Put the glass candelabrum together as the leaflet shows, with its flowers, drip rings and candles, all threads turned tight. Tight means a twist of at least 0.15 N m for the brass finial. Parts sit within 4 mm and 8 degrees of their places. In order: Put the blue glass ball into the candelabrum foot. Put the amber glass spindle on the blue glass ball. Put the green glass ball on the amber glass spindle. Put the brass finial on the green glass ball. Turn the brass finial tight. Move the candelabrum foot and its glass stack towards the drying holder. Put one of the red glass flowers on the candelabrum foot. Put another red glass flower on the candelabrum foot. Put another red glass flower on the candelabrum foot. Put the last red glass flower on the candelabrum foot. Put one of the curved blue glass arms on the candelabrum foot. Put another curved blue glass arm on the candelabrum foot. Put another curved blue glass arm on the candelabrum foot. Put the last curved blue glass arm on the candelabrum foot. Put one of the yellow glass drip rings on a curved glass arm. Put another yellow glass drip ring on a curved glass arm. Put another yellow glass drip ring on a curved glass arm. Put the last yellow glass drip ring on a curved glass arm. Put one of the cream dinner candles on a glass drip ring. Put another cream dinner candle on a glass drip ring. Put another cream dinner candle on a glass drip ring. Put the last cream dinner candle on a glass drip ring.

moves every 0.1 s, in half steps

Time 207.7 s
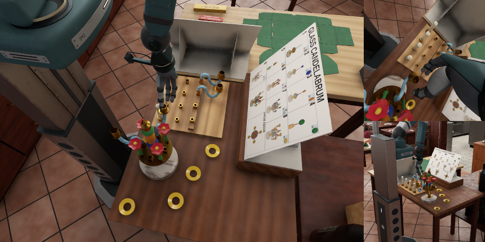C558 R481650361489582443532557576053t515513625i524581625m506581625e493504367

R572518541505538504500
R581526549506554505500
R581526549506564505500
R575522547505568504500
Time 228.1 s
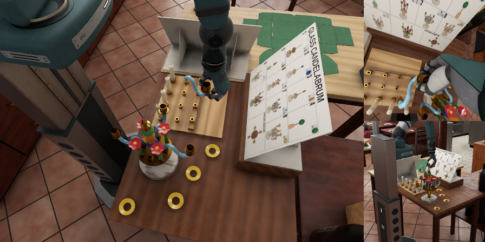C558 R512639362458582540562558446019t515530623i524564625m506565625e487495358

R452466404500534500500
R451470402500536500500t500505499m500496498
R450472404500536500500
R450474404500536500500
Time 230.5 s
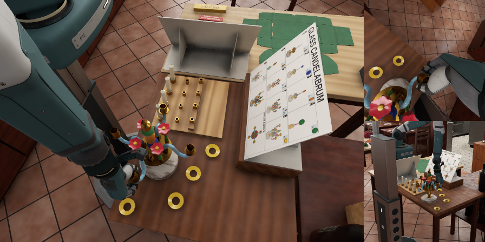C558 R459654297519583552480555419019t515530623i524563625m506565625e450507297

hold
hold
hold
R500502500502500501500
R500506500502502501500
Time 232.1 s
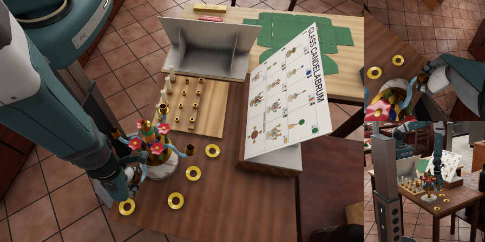C558 R459657297519583553480556420020t515529624i524563625m506565625e450510296

Rt501502500i500499500
Rt501501499m500499499
R504500501t500501500
R506500502502498501500m500499500
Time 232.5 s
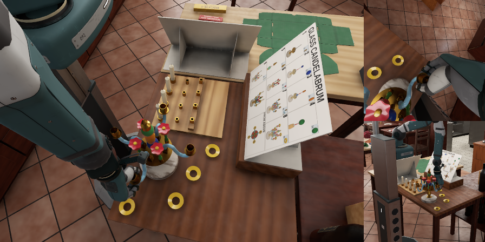C558 R459658297519583553480556420021t515529624i524564625m506565624e450510296

R507500504t500501500
R506502502500498500500t500501500i499499500
R503506503
R502510504
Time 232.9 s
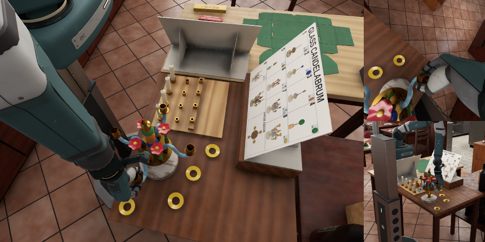C558 R460658297518583553481556419021t515529624i524564626m506566625e451510296

R502512504
R502512504t499500500
Ri500499500m500499500
R501504506
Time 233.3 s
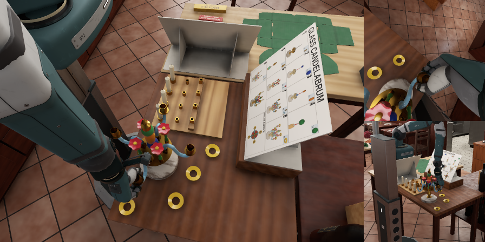C558 R460660297518583553481556419022t515528624i524565626m506566625e452512296

hold
Ri500499499
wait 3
R502500507500498500500
R502498510
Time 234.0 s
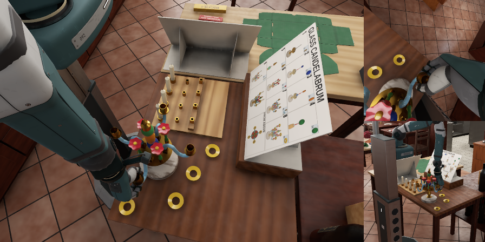C558 R460660298518583553481556419023t515528624i524565625m506566625e452512296

R502500510t500501500i499497500
R502504507i499497500
R501510506i499497500
R499512507
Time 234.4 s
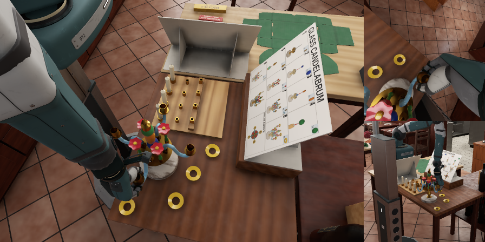C558 R460661298518583553481556419022t515529624i524566626m506566625e452513296

R501510508
hold
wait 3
R502506510t501499499i499499499m501501500
R501506511t500493500i500505500m501507501
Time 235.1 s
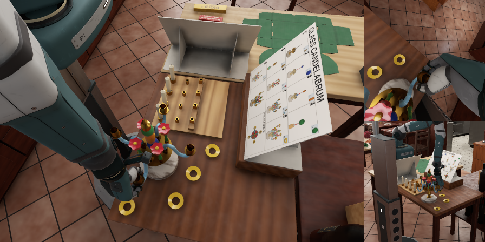C558 R460661298518583553481555419022t515528624i524566625m506565625e452514295

R501506511t500487501i500512500m501513501
Rt500486501i500513500m500514501
Rt500491500i499510500m500511500
Rm500504500
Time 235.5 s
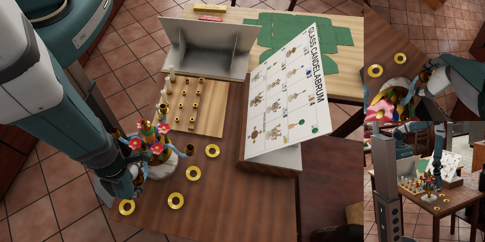C558 R460662300518583553481556419051t515514625i524581626m506581626e453514295

Ri499501500
R500498497i500499500
R498486493
R498472490500502500500
R498458493
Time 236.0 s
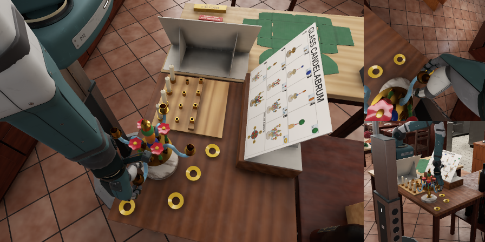C558 R460659298518583553481556419052t515514624i524580626m506581626e452511296

R500452497
R500456497
R500466500502500501500
R500482500
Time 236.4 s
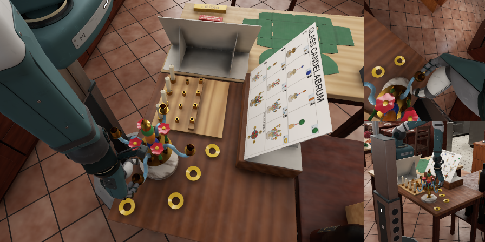C558 R460650298518583553481556419052t515514624i524580626m506581626e450503300

hold
R500500500
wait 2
Rt500497501i499504501m500495498
Rt500489501i496512501m499478488
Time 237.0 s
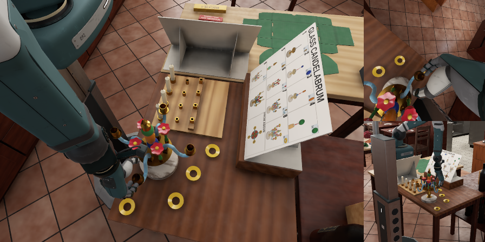C558 R460649298518583553480556420054t515511625i523583626m506577624e450502300

Rt500481500i495518500m499466469
Rt500480498i494517498m500471460
Rt501485498i495513497m501486467
Rm501497480
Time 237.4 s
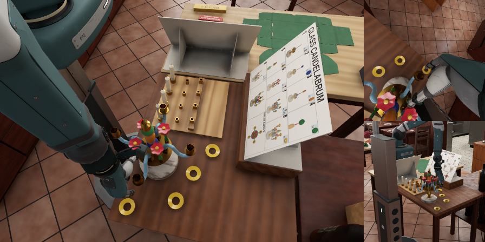C558 R460649298518583553480556420070t515489623i516604624m506543581e450502300

Rt500497499
Rm500500496
R503500497500502500500t499508501i499495501
R517508483506516502500t500516502i499488502
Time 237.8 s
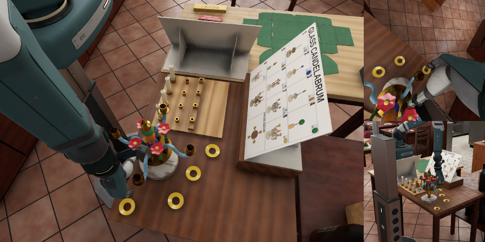C558 R460649297519582554479557420065t515493624i515602625m506543575e450502300

R532518467512534505500t500514501i500487501
R545528462516550508500t500503501i500496501m500500499
R546534466520560514500t500501500i500497500m500500498
R543538473520564517500i500499500m500501500
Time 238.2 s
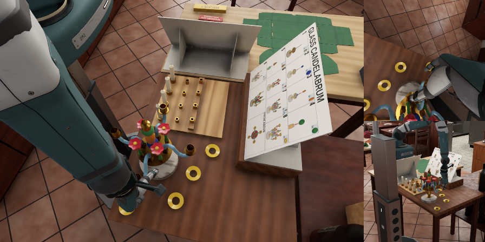C558 R470656290534577554447563443051t515501625i515592626m506543573e454509298

R539540481517564520500t500503500i500497500m500500499
R536542488515564523500m500500498
R534544494511564527500
R531546500510564532500m500500498
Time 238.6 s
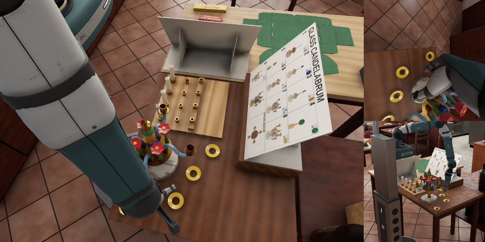C558 R478665287543579543418554483049t515503625i515591626m506544572e461522297

R530548504508562535500
R528550507505560538500
R524552509501558540500
R522556511498556543500
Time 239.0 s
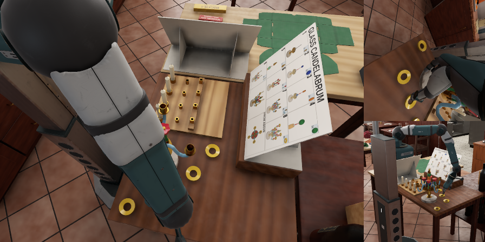C558 R483676288535590528407528524049t515504625i515591626m506544571e469537299

R518560512497554544500
R514562511494548542500
R506560508493540536500
R502548504494528526500m500500499
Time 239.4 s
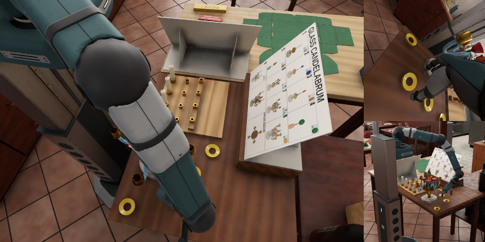C558 R485690290514598517416503554049t515504625i515591626m506544571e474559303

R500534500496516515500
R498516499498508506500
hold
R500500500
hold
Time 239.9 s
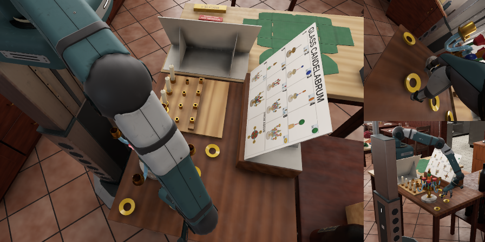C558 R485693290510598514419500558049t515504625i515591626m506544570e473566305

hold
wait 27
R500504500
R498520499t500504500i500496500
R498536496t501508500i501492500m500500498
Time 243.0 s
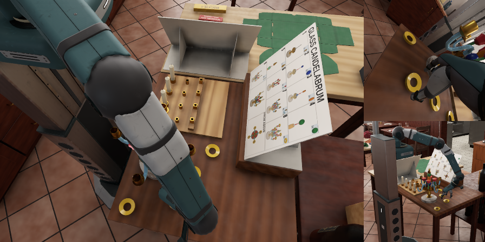C558 R485695290510598514419500558047t515504625i515590626m506544570e473569305

R500538497t501509500i501492500m500500497
R500528500t500498500i500501500m500500505
R500516500t499494499i499505499m500500506
hold
